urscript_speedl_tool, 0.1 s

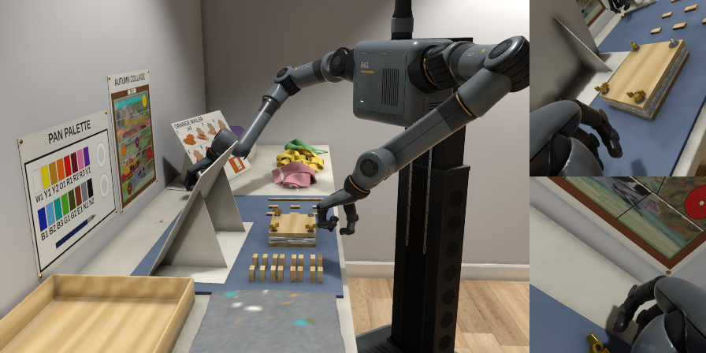R -256 524 1793, -1 100 0, -98 -1 21, 13, tips 17 26 108, 26 67 109, 6 44 75, -13 40 66. L 169 471 1204, -1 100 -1, 84 0 -55, 10, tips 17 -28 107, 26 -65 109, 6 -44 75, -13 -41 66. Base. Camera 557, -1 26 97, 100 2 0

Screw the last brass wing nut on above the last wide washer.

speedl(in_tool([0.020, 0.005, 0.067, 0.00, 0.00, 0.00]), a=5) # right
rq_move(219) # right
set_thumb([0.000, 0.000, 0.000]) # right
set_index([0.000, 0.000, 0.000]) # right
set_middle([0.000, 0.000, 0.000]) # right
set_ring([0.000, 0.000, 0.000]) # right
speedl(in_tool([0.000, 0.000, 0.000, 0.00, 0.00, 0.00]), a=5) # left
rq_move(226) # left
set_thumb([0.000, 0.000, 0.000]) # left
set_index([0.000, 0.000, 0.000]) # left
set_middle([0.000, 0.000, 0.000]) # left
set_ring([0.000, 0.000, 0.000]) # left
set_base([0.000, 0.000, 0.00])
